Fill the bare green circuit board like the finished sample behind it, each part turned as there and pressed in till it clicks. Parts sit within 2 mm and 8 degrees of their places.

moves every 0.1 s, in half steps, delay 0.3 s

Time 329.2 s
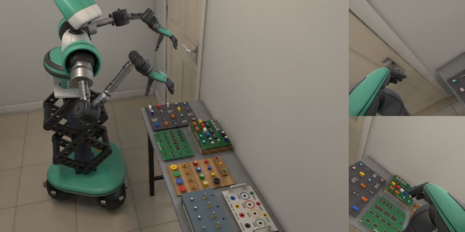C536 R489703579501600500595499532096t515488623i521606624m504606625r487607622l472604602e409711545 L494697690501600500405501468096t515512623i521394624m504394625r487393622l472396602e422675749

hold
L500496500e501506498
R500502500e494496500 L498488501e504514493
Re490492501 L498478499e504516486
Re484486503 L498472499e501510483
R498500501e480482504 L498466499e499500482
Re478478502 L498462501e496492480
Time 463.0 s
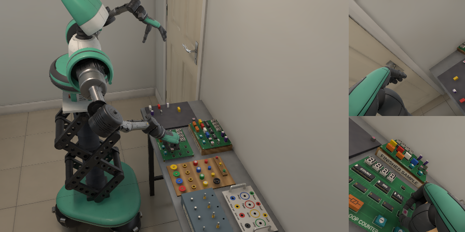C536 R506772554508600503595492530003t515533624i516557625m506545563r490542556l478542551e445677484 L478680678501600500404501473096t515512623i521394624m504394625r487393622l472396602e402667730

R500502498
R500502500
hold
hold
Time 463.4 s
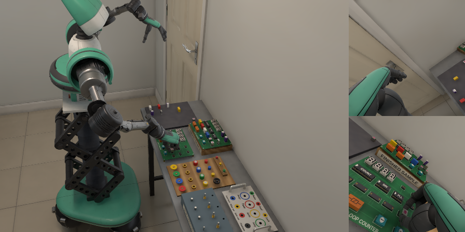C536 R506772554508600503595492530003t515533624i516557625m506545563r490542556l478542551e445677484 L478680678501600500404501473096t515512623i521394624m504394625r487393622l472396602e402667730

R500508500t502521493i503481492m500500501r500500501l501499501
R500514498t504533485i506470484
R498520498t505537481i507466480
R498524498
R498526496t505536482m500500499r500501499l500501500
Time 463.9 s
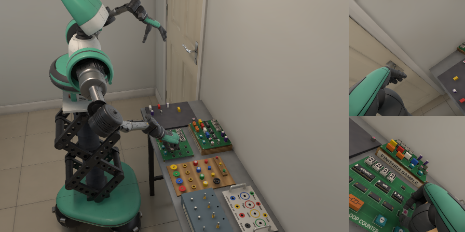C536 R506772554508600503595491530002t515534624i516557625m506545563r490542556l478542551e445677484 L478680678501600500404501473096t515512623i521394624m504394625r487393622l472396602e402667730

R498526496498500502500
Rl500501499
hold
R500526496
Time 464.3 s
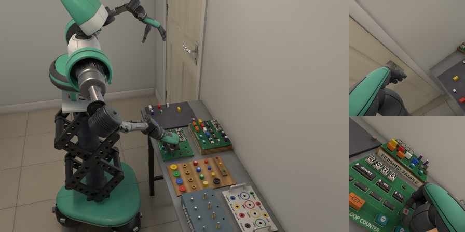C536 R506773554509600503595491530001t515535623i516557625m506545564r490542557l479541552e445678484 L477680678501600500404501473096t515512623i521394624m504394625r487393622l472396602e402667730

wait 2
R500512498t502519493i503481492
R502500500t500501500i500499500
R504498500t500499500i500501500
R502498500t500499500i500501500
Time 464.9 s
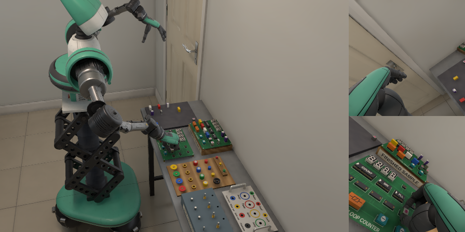C536 R506773554509600503595491530001t515535623i516557625m506545563r490543556l478542551e445678485 L477680679501600500404501473096t515512623i521394624m504394625r487393622l472396602e402667730

Rt500499499i500502499
R500496500t500499500i500503500
R502486504t500497500i500504500
R506476510
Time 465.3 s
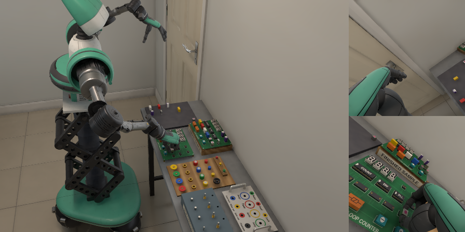C536 R506772554508600502595492530005t515532624i516559625m506545563r490543556l478542551e445678484 L478680678501600500404501473096t515512623i521394624m504394625r487393622l472396602e402668730

R512468524i500501500
R519464540t500498500i499502500m500500502r500499502l500499501
R527464562i499503500m500499505r500498504l500498504
R533466579500502502500m500497506r500497505l501497504e540548531
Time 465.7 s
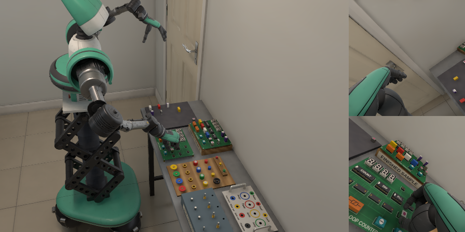C536 R507770555508600502595492530009t515529624i516563625m506545563r490543556l478542551e445677484 L478680678501600500404501473096t515512623i521394624m504394625r487393622l472396602e402667730

R541472593m500499507r500499506l501498505e553560545
R544478601r500499504l500500503
R544488603m500501504r500500504l500500503
R544492603500502500500
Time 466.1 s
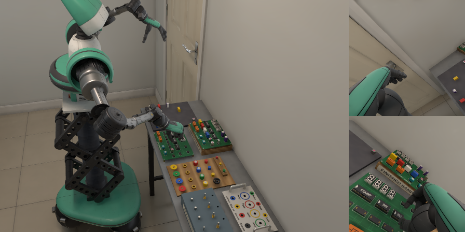C536 R512763566507600502595492530012t514528624i515566625m507543567r490541559l478540554e450683488 L478680678501600500404501473096t515512623i521394624m504394625r487393622l472396602e402667730

R544496603m500500502r500500502l501499502
R544500603m500500502l500500502
R544502603
R544506601l500500501
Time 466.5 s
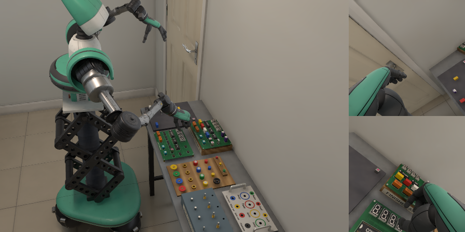C536 R521760587507600502596493529012t514527624i515566625m507543572r490540565l478539558e462696501 L478680678501600500404501473096t515512623i521394624m504394625r487393622l472396602e402667730

R541514595502502498500e537524595
R537522583
R529528562500502500500
R519532544
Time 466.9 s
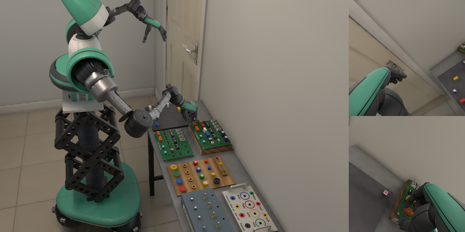C536 R530760608506600502596493528012t514527624i515566625m507543574r490540566l478539560e471706520 L478680678501600500404501473096t515512623i521394624m504394625r487393622l472396602e402667730

R512530524
R506522510
hold
hold
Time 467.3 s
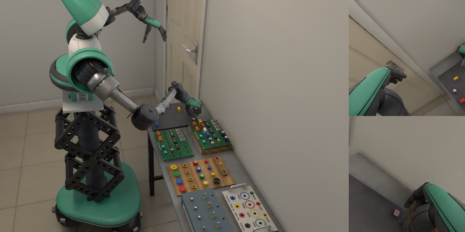C536 R536766622506600502596494527012t514527624i515566625m507543574r490540566l479539560e475709536 L478680678501600500404501473096t515512623i521394624m504394625r487393622l472396602e402667730

hold
R498508496502502500500
R496516496
R498520496
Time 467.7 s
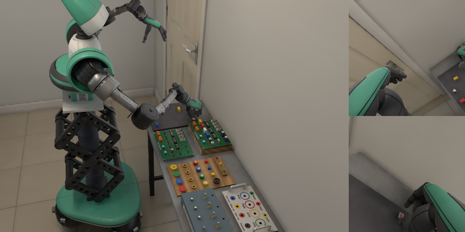C536 R537768623506600502596493527012t514527624i515566625m507543574r490540566l479539560e475710538 L478680678501600500404501473096t515512623i521394624m504394625r487393622l472396602e402667730

R498518498t501501500i500498500
R500516498t500504500i500496500
R500512500i500496500
Ri500496500
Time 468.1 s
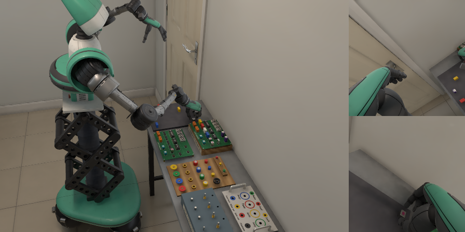C536 R537771622506600503596493526012t514527624i515566625m507543574r490540566l479539560e474711537 L478680678501600500404501473096t515512623i521394624m504394625r487393622l472396602e402667730

Rt500503500i500496500
Ri500496500
Rt500503500i500495500
Rt500503500i500495500
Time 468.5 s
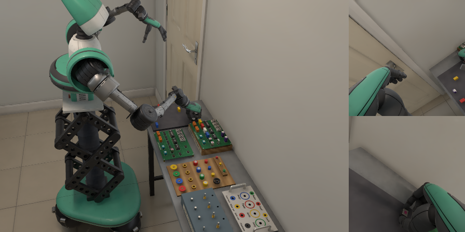C536 R537774622506600503596493526006t515531624i515562625m507543574r490540566l479539560e474712538 L478680678501600500404501473096t515512623i521394624m504394625r487393622l472396602e402667730

Rt501502500i501497499
Rt501506498i501493497m500500498r500500498l500500498
R500496500t502511497i502490496m500500497r500500497l501500497
R500488500t501511496
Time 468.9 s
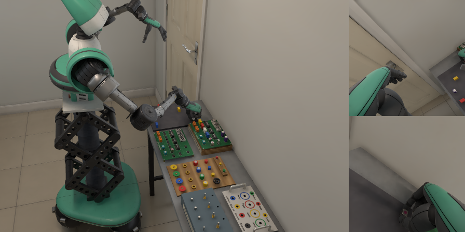C536 R537773622506600503596493526003t515532624i516559626m507543574r490540566l479539560e474712538 L478680678501600500404501473096t515512623i521394624m504394625r487393622l472396602e402667730

R498474496t501512497i502490497m500500497r500500497l501501497
R496462492t501511497m500500497r500500497
R492454478m500500497l500500498
R487452458i501489496m500500497r499500497l500500498e501478450
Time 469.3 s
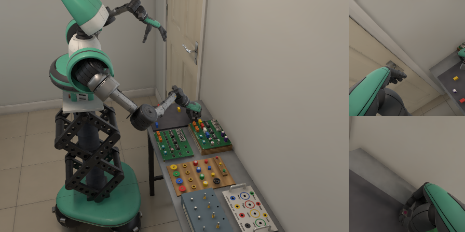C536 R537772622506600503596493526002t515533624i516558625m507543571r491540563l479539557e474712538 L478680678501600500404501473096t515512623i521394624m504394625r487393622l472396602e402667730

R475456434e493472428
R467464413m500500497r500501497l500501498
R462476399
R460488393m500500497r500501498l500501498
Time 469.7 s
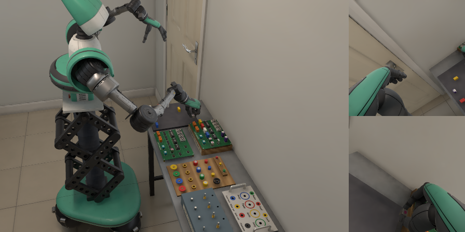C536 R534763616507600503596493526002t515534624i516558625m507544568r490540559l479540554e474709531 L478680678501600500404501473096t515512623i521394624m504394625r487393622l472396602e402667730

R460496391
R460502391
R460502391m500501498r500502499l500501499
R460504393
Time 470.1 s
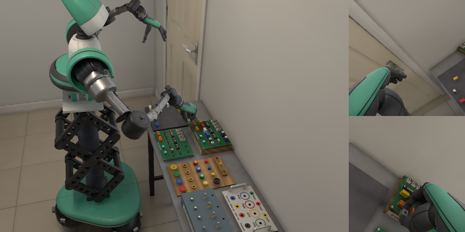C536 R527759596507600503596493526002t515534624i516558625m507544565r490541557l478541552e468703512 L478680678501600500404501473096t515512623i521394624m504394625r487393622l472396602e402667730

R460508393
R462514393
R464520397
R465526407
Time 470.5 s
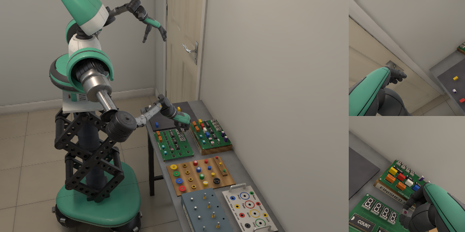C536 R519759575507600503596493526002t515534624i516558625m507545563r490543556l478542551e456691494 L478680678501600500404501473096t515512623i521394624m504394625r487393622l472396602e402667730

R471532424
R479536442
R487532462
R492526480500502500500
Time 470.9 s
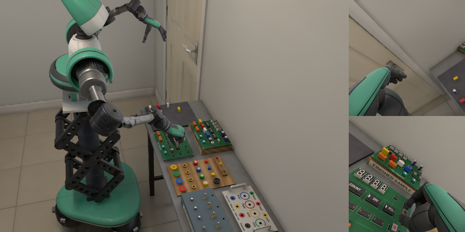C536 R511764555506600503596493526002t515534624i516558625m507545563r490543556l478542551e446676485 L478680678501600500404501473096t515512623i521394624m504394625r487393622l472396602e402667730

R496516494
hold
hold
R500500500
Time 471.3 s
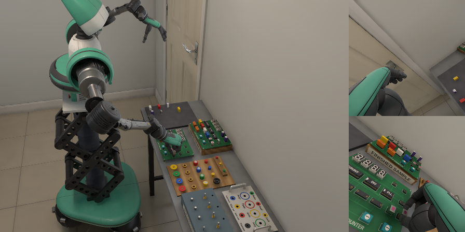C536 R509770548506600503596493526002t515534624i516558625m507545563r490543556l478542551e444672483 L478680678501600500404501473096t515512623i521394624m504394625r487393622l472396602e402667730

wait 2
R500500496500498502500
R500502494500494502500
R502504496
R500506498498498502500
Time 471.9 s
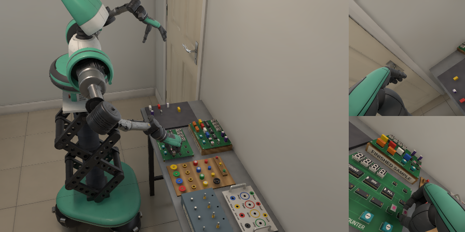C536 R509770548506600503596494526002t515534624i516558625m507545563r490543556l478542551e444673483 L478680678501600500404501473096t515512623i521394624m504394625r487393622l472396602e402667730

R500506500
R500506500
R500506500500500500500
hold
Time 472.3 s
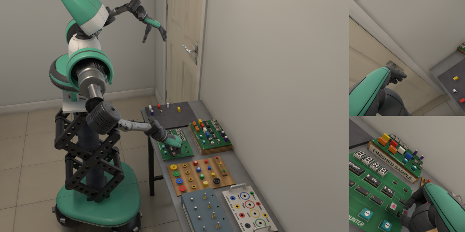C536 R509771547504600502596495528002t515534624i516558625m507545563r490543556l478542551e444673483 L478680678501600500404501473096t515512623i521394624m504394625r487393622l472396602e402667730

R498506498
hold
hold
R500502498500508500500
R500498498500514500500
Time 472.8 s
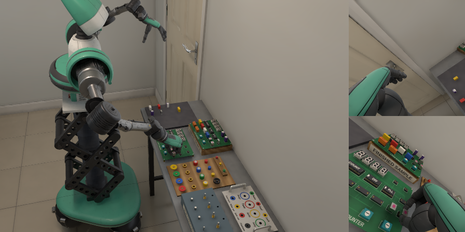C536 R509771547505600503596495528002t515534624i516557625m507545563r490543556l478542551e444673483 L478680678501600500404501473096t515512623i521394624m504394625r487393622l472396602e402667730

R500500498
R500504498
hold
R500502500
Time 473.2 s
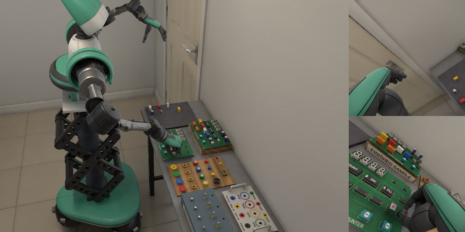C536 R509771547505600502597495524002t515534624i516557625m507545563r490543556l478542551e444673483 L478680678501600500404501473096t515512623i521394624m504394625r487393622l472396602e402667730

R500502502500502502500
R500502502
R498502502500500500500
hold
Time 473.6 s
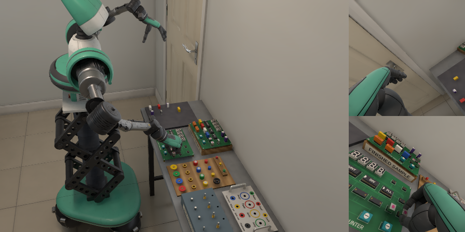C536 R509771547505600502597495522002t515534624i516557625m507545563r490543556l478542551e444674483 L478680678501600500404501473096t515512623i521394624m504394625r487393622l472396602e402667730

R496502498
hold
R500502498
R502504500
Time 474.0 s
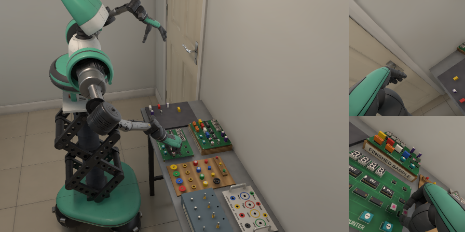C536 R508771547505600502597495522002t515533624i516557625m507545563r490543556l478542551e444674483 L478680678501600500404501473096t515512623i521394624m504394625r487393622l472396602e402667730

hold
Ri501491497
hold
hold
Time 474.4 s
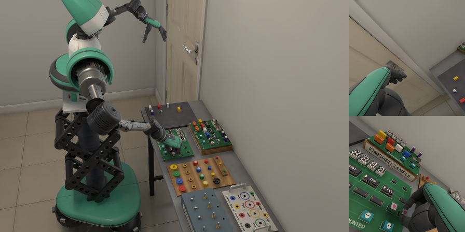C536 R508772547505600502597495522002t515533624i516557625m507545563r490543556l478542551e444674484 L478680678501600500404501473096t515512623i521394624m504394625r487393622l472396602e402667730

R500508498t502521492i503482492m500500501r499500501l501500501
R498514498t504532485i506470485
R498518496t505537481i507466481
R498522496
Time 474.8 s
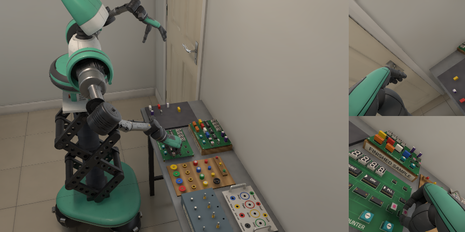C536 R508772547505600502597495522002t515534624i516558625m507545563r490543556l478542551e444674484 L478680678501600500404501473096t515512623i521394624m504394625r487393622l472396602e402667730

R498526496r500500499l500500499
R498528494t505535482i507465479m500500499
hold
hold
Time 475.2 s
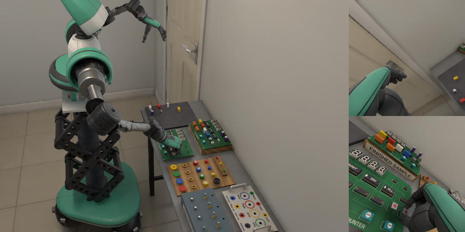C536 R508772547505600502597494522000t515535623i516557625m507545563r490543557l479542552e444675484 L477680679501600500404501473096t515512623i521394624m504394625r487393622l472396602e402667730

R500512496t504527488i505472486
R502500498t501510497i501490497
R502498498t500499500i500501500
R502498498
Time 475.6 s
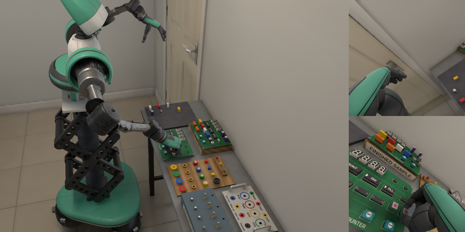C536 R508773547506600503597494522000t515535623i516557625m507545563r490543556l478542551e444675484 L477680679501600500404501473096t515512623i521394624m504394625r487393622l472396602e402667730

R502498498t500499500i500502500
R500494500i500502500
R500488508t499497499i499504500
R498482518
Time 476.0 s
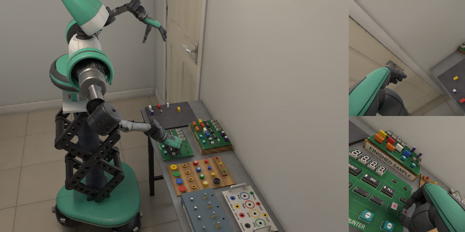C536 R508772547504600502597495522004t515533624i516559625m507545562r490543556l478542551e444674484 L478680678501600500404501473096t515512623i521394624m504394625r487393622l472396602e402667730

R493478538t500498499i500502500
R487478556t501498501i500501500m499499512r500498510l501497509
R483480576500498500500t501505500i501494499m499499511r500498509l501497508
R481484592t500499501i499500500m499500510r500498508l501498507e530550522
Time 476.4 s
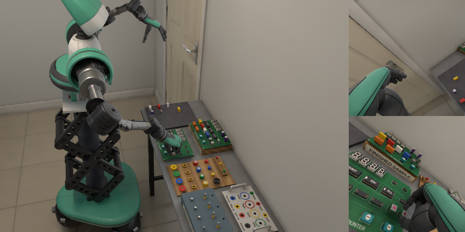C536 R508770548505600502597495522008t515530623i516562625m507545562r490543556l478542551e444674484 L478680678501600500404501473096t515512623i521394624m504394625r487393622l472396602e402667730

R478488604t500506499i500494498m500501503l500500502
R478490612500498500500t500499501i499503501m500500501
R476496616500498500500r500500501
R476498616500498498500t500498501
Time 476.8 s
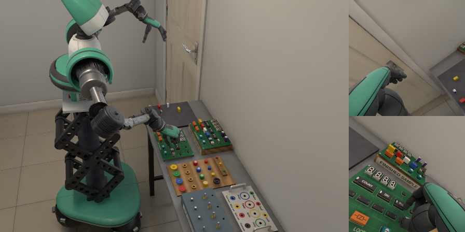C536 R505766562505600502597495523005t515531624i516560625m506543573r490540565l479539559e447681486 L478680678501600500404501473096t515512623i521394624m504394625r487393622l472396602e402667730

R476500614500498498500
R476500614
R476500614500498500500e533570595
R476500614500498500500e530560600
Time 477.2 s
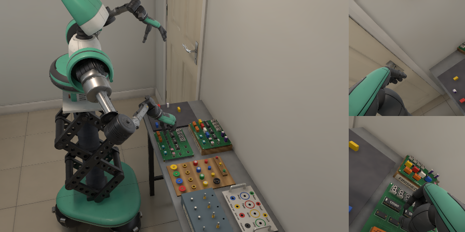C536 R501765585505600502597495524007t515531624i515562626m506544574r490540566l479539559e456697497 L478680678501600500404501473096t515512623i521394624m504394625r487393622l472396602e402667730

R478500614500498498500e526552604
R476502614e518548606
R478500606500498498500e512538602
R479502596e507528592
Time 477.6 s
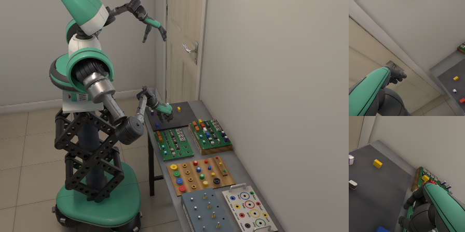C536 R496765608505600502597494525007t515530624i515563626m506544574r490540566l479539559e462712516 L478680678501600500404501473096t515512623i521394624m504394625r487393622l472396602e402667730

R483504578
R485508562502498500500
R491510538
R496510522
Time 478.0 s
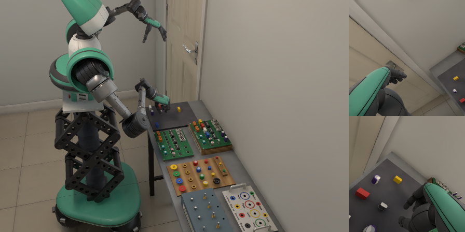C536 R492766630506600502596494526007t515530625i515563626m506544574r490540566l479539559e465720536 L478680678501600500404501473096t515512623i521394624m504394625r487393622l472396602e402667730

hold
hold
hold
R500500500
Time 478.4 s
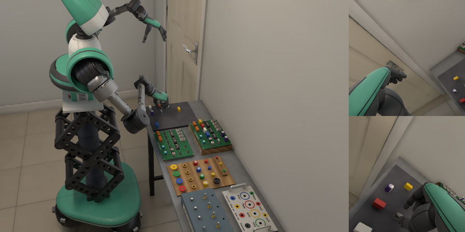C536 R490768639506600502596493526007t515530625i515563626m506544574r490540566l479539559e464722545 L478680678501600500404501473096t515512623i521394624m504394625r487393622l472396602e402667730

hold
R500504498500498500500
R500512496500494500500
R498518494
R498522496
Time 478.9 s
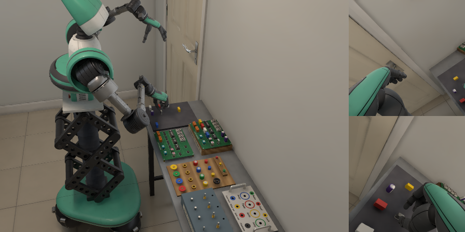C536 R490768639506600503596493527007t515530624i515563626m506544574r490540566l479539559e464723545 L478680678501600500404501473096t515512623i521394624m504394625r487393622l472396602e402667730

R500518500t500506500i501494500
R500514502
R500508500t500506500i501493500
Rt500505500i501494500
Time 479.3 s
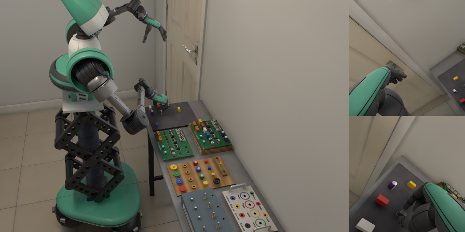C536 R490772639506600503595494529007t515531625i515562626m506544574r490540566l479539559e464723544 L478680678501600500404501473096t515512623i521394624m504394625r487393622l472396602e402667730

Rt500500499i501494500
R500500500t500504498i500495498r500500499
Rt501509497i501491496m500500498r500501498l500501498
Rt501514496i501490495m500500497r500500497l501500497
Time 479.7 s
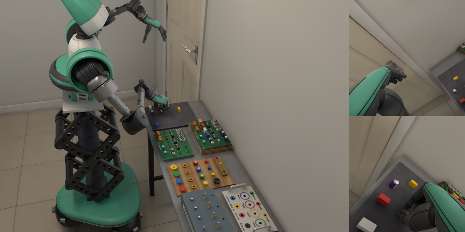C536 R490773639506600503595493529000t515536625i516556627m506543574r490540566l479539559e463723544 L478680678501600500404501473096t515512623i521394624m504394625r487393622l472396602e402667730

Rm500500497r500500497l501501497
R498498500m500500497r500500497l501501497
R500490500t502512496m500500497r500500497
R502482498i502489496m500500497r500500497l500500498
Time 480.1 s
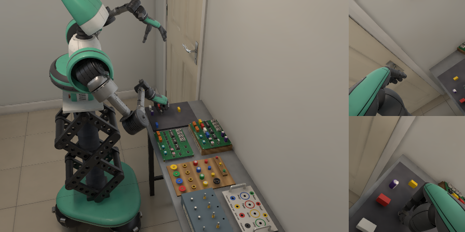C536 R490773639506600503595493529000t515536624i516554626m506544572r490540564l479539557e463723544 L478680678501600500404501473096t515512623i521394624m504394625r487393622l472396602e402667730

R506478486m500500497r500500497l500500498
R508478472e512486472
R515482450t501510497m500500497r500501497l500501498
R521486434
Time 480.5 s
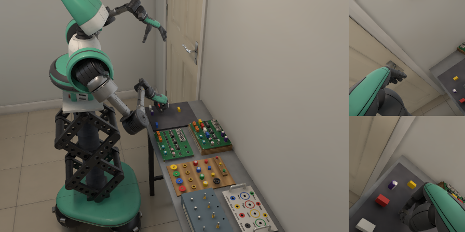C536 R490771638506600503596493529000t515538624i516555626m506544568r490540560l479540554e463723544 L478680678501600500404501473096t515512623i521394624m504394625r487393622l472396602e402667730

R527492416m500500497l500501498
R529494406
R532498398498502500500m500501498r500501499e491458408
R532498398e489452410
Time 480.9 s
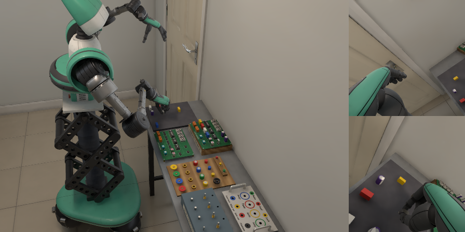C536 R493768628506600503595493529000t515537624i516555626m506544565r490541557l478541552e465720535 L478680678501600500404501473096t515512623i521394624m504394625r487393622l472396602e402667730

R532500398500502500500e485446414
R532500400r499501499
R534498400
R532500400500502500500
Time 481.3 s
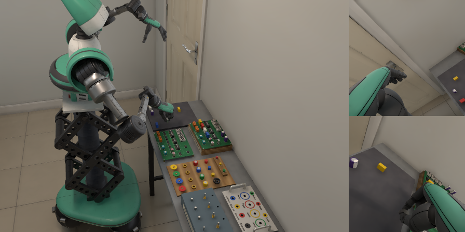C536 R500767608506600502596493528000t515537624i516555626m506545563r490542556l478541551e463712517 L478680678501600500404501473096t515512623i521394624m504394625r487393622l472396602e402667730

R532500398
R532500398
R534498398500502500500
R532500400
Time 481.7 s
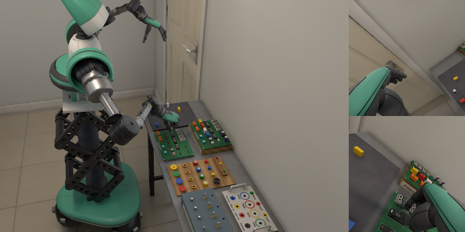C536 R506767587506600503596493527000t515537624i516555626m506545563r489542556l478542551e458701501 L478680678501600500404501473096t515512623i521394624m504394625r487393622l472396602e402667730

R529502406
R527502414500502500500
R521506428
R517508444
